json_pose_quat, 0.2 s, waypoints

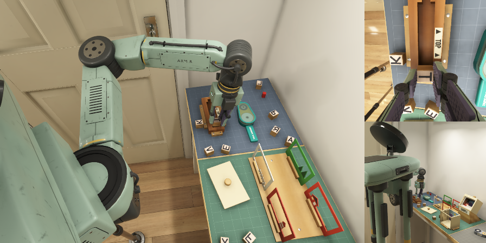R 624 62 57, -12 8 -99, 83 -54 -14, 25. Camera 281 -219 635, 34 49 -80, 77 -64 -6
{"arm": {"position": [0.624, 0.062, 0.057], "rotation": [0.062, -0.876, -0.476, 0.032], "gripper": 0.025}}

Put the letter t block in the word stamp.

{"arm": {"position": [0.623, 0.062, 0.055], "rotation": [0.036, -0.878, -0.477, 0.018], "gripper": 0.016}}
